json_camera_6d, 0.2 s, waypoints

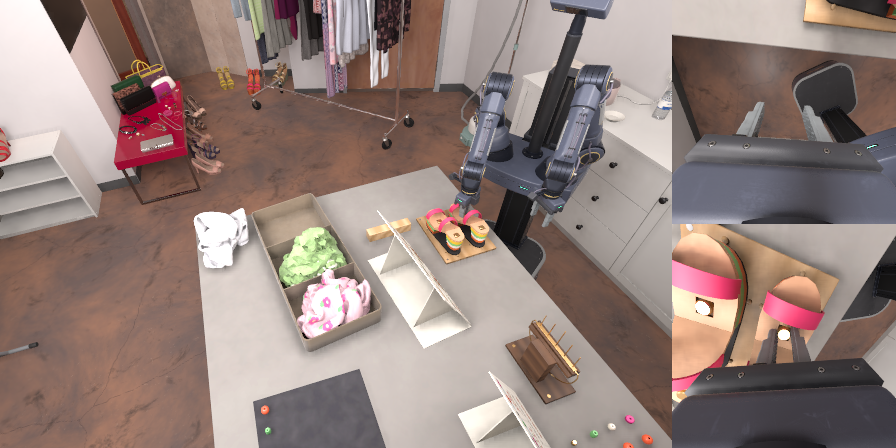R 537 -48 1638, 6 70 71, 73 -52 44, 19. L 769 -22 1470, 7 70 71, -31 -67 68, 55. Base. Camera 1241, -7 -70 -71
{"right": {"position": [0.537, -0.048, 1.638], "rotation": [-0.681, -0.493, 0.542, 0.730, -0.521, 0.442], "gripper": 0.019}, "left": {"position": [0.769, -0.022, 1.470], "rotation": [-0.948, 0.267, -0.173, -0.311, -0.665, 0.679], "gripper": 0.055}, "base": [0.000, 0.000, 0.000]}

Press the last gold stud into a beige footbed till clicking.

{"right": {"position": [0.537, -0.047, 1.639], "rotation": [-0.680, -0.493, 0.542, 0.730, -0.521, 0.442], "gripper": 0.034}, "left": {"position": [0.769, -0.023, 1.471], "rotation": [-0.948, 0.267, -0.172, -0.311, -0.664, 0.680], "gripper": 0.055}, "base": [0.000, 0.000, 0.000]}
